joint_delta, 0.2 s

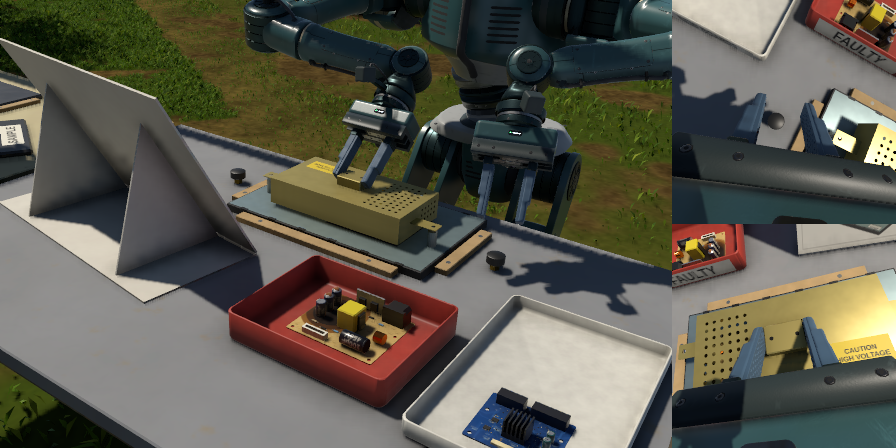R joints 81 16 -97 111 -151 91 97, 497 1 80, 76 0 -65, 0 -100 0, 43. L joints 97 55 -106 120 -129 76 89, 506 251 95, 58 17 -80, 27 -96 0, 41. Torso joints 376. Base. Camera 1392 586 520, -74 -51 -44, -58 81 3

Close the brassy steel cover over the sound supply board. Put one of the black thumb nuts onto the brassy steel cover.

R494500495498492497503490 B500500500
